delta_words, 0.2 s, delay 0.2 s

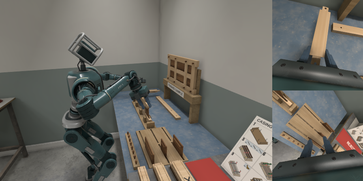R 50 401 854, 42 91 -1, 84 -40 -37, 36. L 68 617 1731, 61 79 10, 15 1 -99, 45. Base. Camera 692, -1 33 94, 100 3 0

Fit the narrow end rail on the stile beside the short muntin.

R right 0 L left 1 up 81 near 4 tipaway 4 cw 5 close 10
